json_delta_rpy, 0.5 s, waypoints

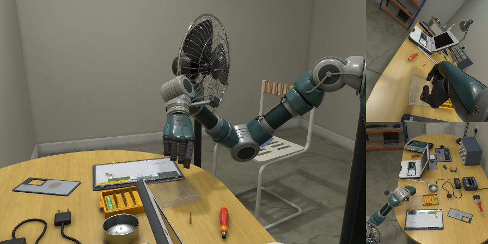R 441 -451 64, 20 7 -98, 82 54 20, 5, tips 18 31 105, 18 60 107, 6 43 74, -10 40 65, -21 39 59. Camera 1108 -102 413, -85 -45 -29, -47 88 0

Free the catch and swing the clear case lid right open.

{"arm": {"position": {"x": -17.1, "y": 33.4, "z": -44.0}, "rotation": {"roll": -10.7, "pitch": 6.8, "yaw": 13.3}, "thumb": {"thumb_x": -0.4, "thumb_y": 0.0, "thumb_z": 1.0}, "index": {"index_x": 0.0, "index_y": 2.0, "index_z": 1.0}, "middle": {"middle_x": -0.1, "middle_y": 0.9, "middle_z": 0.7}, "ring": {"ring_x": 0.0, "ring_y": 0.0, "ring_z": 0.3}, "little": {"little_x": 0.6, "little_y": 0.0, "little_z": 0.7}}}
